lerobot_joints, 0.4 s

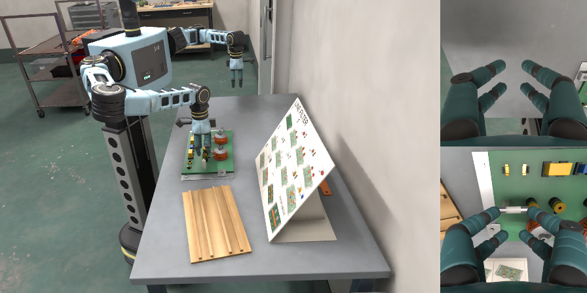R joints 88 42 -102 114 -98 78 136, 412 -123 93, 2 0 -100, -46 89 -1, 33, tips 19 -25 130, 19 25 131, -19 15 129, -19 -16 129. L joints 115 109 -115 133 -96 95 -37, 301 400 152, -1 0 -100, 46 -89 -1, 20, tips 19 18 131, 19 -18 131, -19 -18 131, -19 18 131. Torso joints 751. Base. Camera 966 -953 713, -43 74 -53, 88 47 -6
{"right_j1.pos": 88.2, "right_j2.pos": 42.3, "right_j3.pos": -101.8, "right_j4.pos": 114.4, "right_j5.pos": -98.0, "right_j6.pos": 78.3, "right_j7.pos": 136.0, "right_grip.pos": 30, "right_thumb_x.pos": 18.7, "right_thumb_y.pos": -24.7, "right_thumb_z.pos": 130.5, "right_index_x.pos": 18.6, "right_index_y.pos": 24.9, "right_index_z.pos": 130.6, "right_middle_x.pos": -18.6, "right_middle_y.pos": 15.3, "right_middle_z.pos": 128.5, "right_ring_x.pos": -18.6, "right_ring_y.pos": -15.6, "right_ring_z.pos": 128.5, "left_j1.pos": 114.9, "left_j2.pos": 109.4, "left_j3.pos": -114.5, "left_j4.pos": 133.4, "left_j5.pos": -96.4, "left_j6.pos": 95.3, "left_j7.pos": -37.0, "left_grip.pos": 18, "left_thumb_x.pos": 18.6, "left_thumb_y.pos": 18.1, "left_thumb_z.pos": 131.3, "left_index_x.pos": 18.6, "left_index_y.pos": -18.1, "left_index_z.pos": 131.2, "left_middle_x.pos": -18.6, "left_middle_y.pos": -17.9, "left_middle_z.pos": 131.1, "left_ring_x.pos": -18.6, "left_ring_y.pos": 18.1, "left_ring_z.pos": 131.1, "t1.pos": 751.1, "forward.pos": 0.0, "left.pos": 0.0, "turn_left.pos": 0.0}

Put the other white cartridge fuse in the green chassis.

{"right_j1.pos": 84.0, "right_j2.pos": 47.3, "right_j3.pos": -107.6, "right_j4.pos": 121.1, "right_j5.pos": -105.6, "right_j6.pos": 73.7, "right_j7.pos": 139.5, "right_grip.pos": 17, "right_thumb_x.pos": 18.7, "right_thumb_y.pos": -19.2, "right_thumb_z.pos": 129.3, "right_index_x.pos": 18.6, "right_index_y.pos": 15.2, "right_index_z.pos": 128.6, "right_middle_x.pos": -18.6, "right_middle_y.pos": 15.0, "right_middle_z.pos": 128.4, "right_ring_x.pos": -18.6, "right_ring_y.pos": -15.8, "right_ring_z.pos": 128.4, "left_j1.pos": 114.9, "left_j2.pos": 109.3, "left_j3.pos": -114.6, "left_j4.pos": 133.3, "left_j5.pos": -96.5, "left_j6.pos": 95.3, "left_j7.pos": -37.0, "left_grip.pos": 18, "left_thumb_x.pos": 18.6, "left_thumb_y.pos": 18.0, "left_thumb_z.pos": 131.3, "left_index_x.pos": 18.6, "left_index_y.pos": -17.9, "left_index_z.pos": 131.1, "left_middle_x.pos": -18.6, "left_middle_y.pos": -17.9, "left_middle_z.pos": 131.0, "left_ring_x.pos": -18.6, "left_ring_y.pos": 17.5, "left_ring_z.pos": 131.1, "t1.pos": 751.6, "forward.pos": 0.1, "left.pos": -0.1, "turn_left.pos": 0.0}
